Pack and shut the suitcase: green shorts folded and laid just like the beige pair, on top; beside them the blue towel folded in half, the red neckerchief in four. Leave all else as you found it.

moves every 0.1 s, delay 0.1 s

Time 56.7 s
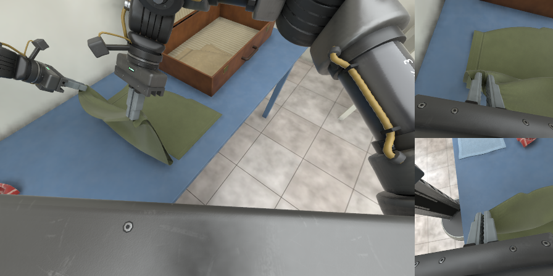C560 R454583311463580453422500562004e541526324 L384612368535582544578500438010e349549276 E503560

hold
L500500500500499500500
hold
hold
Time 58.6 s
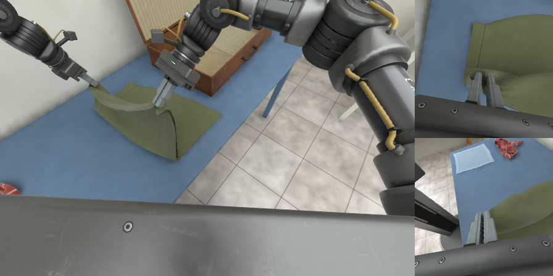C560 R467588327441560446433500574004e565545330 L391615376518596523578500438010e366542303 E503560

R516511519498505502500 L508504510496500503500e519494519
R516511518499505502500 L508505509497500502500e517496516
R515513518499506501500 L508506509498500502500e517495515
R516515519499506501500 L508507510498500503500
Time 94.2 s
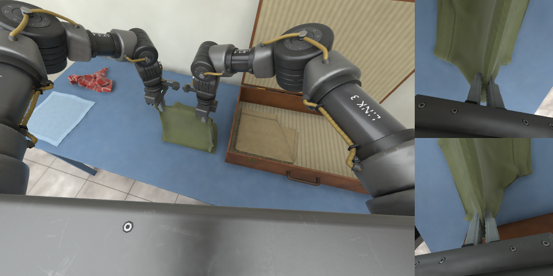C560 R496647358495600503528499596007e548554328 L449647372501600501473501404010e413547332 E503560

R502470502503497500500 L501470500503497500500
R503469503503497500500 L502469501503497500500
R503469503503497500500 L503469501503497500500
R503470503502496499500 L503470502502497501500
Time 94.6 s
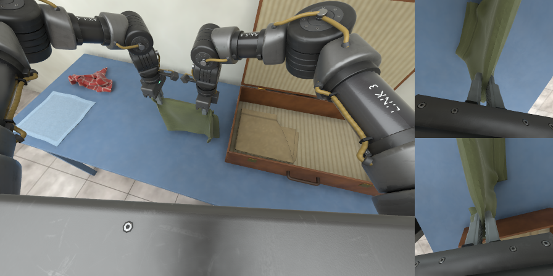C560 R497636359495600507523494597007e551546329 L450635373501600506477506403010e410540331 E503560

R504470504502497500500 L503470502502497500500
R504470504503497500500 L504471502503497500500
R505471504503497500500 L504471502503497500500e499479496
R504472505503496499500 L505471502503496500500
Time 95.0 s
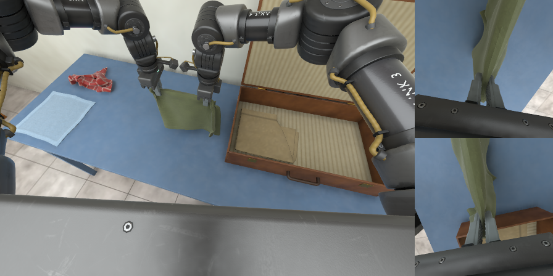C560 R499622361495599511518490598007e555536328 L452622374500599510482510402010e409531329 E503560

R506472507504496499500 L506471503504496500500
R508471508505495500500e508477497 L508471503505495500500
R509469510505495500500e510476496 L509470504505495500500
R511469512505495500500e511476495 L511470505505495500500
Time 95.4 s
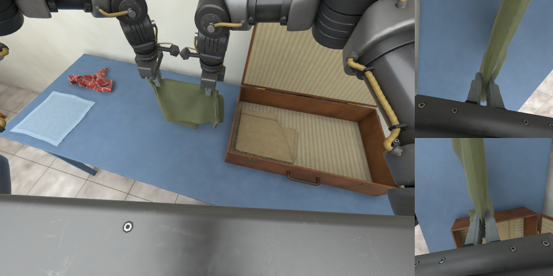C560 R501612364494599516513485598007e557529327 L454612375499599515488515402010e409525328 E503560

R513471513504495500500 L513471505505495500500e511478496
R514472515505495500500 L514472506505495500500e514475495
R514474515505495499500 L514474506504495500500e515478496
R515477516505495499500 L515477506504495499500e514485498
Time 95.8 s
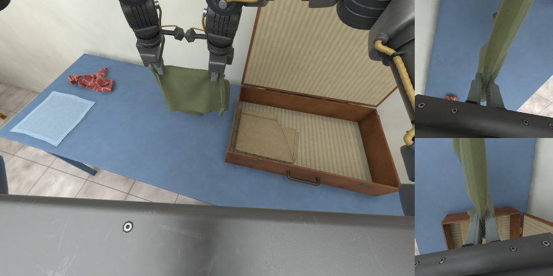C560 R506600370493597522506478597007e562520326 L459600378498597522494522403010e413516326 E503560

R515480517505495500500 L515480507505496499500e513489499
R515485517505495500500 L515485507505496500500e514492499
R516487517505495500500 L515488507505495500500
R517490518505495500500 L517490507505495500500
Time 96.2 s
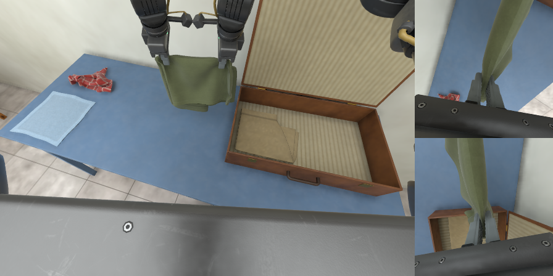C560 R513592378492595529498471596007e568515324 L466592381497596529502529404010e421511326 E503560

R518490519505495500500 L518490508505495500500
R519492519505495499500 L519491508505495500500
R520492521505495499500 L519492508505495499500e522492499
R520493522505495500500 L520494508505495499500e525490498
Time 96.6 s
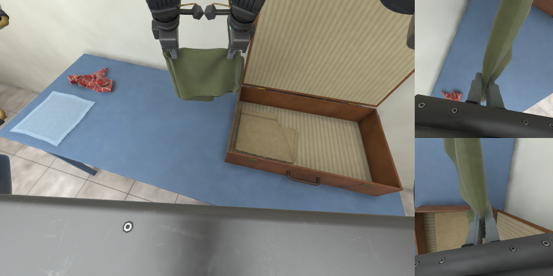C560 R520589386490593534491465593007e573514323 L473589384495594535509535407010e429509326 E503560

R522493522505495500500 L520494508505496500500e525493498
R521495521505495500500 L520495508505496500500
R519496519504496500500 L518496507504496500500
R514498515503497499500 L513498506503497500500
